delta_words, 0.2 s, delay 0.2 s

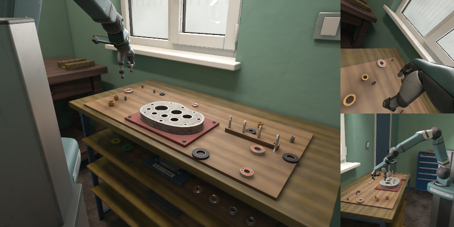R -185 234 945, 0 100 -1, 29 1 96, 46, tips 15 3 124, 15 83 117, 6 44 74. Base. Camera 385, 0 41 91, 100 -1 0

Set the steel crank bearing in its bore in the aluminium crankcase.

R left 13 down 49 away 78 ccw 3 close 8t500508492i500498497m500500500 B500500500
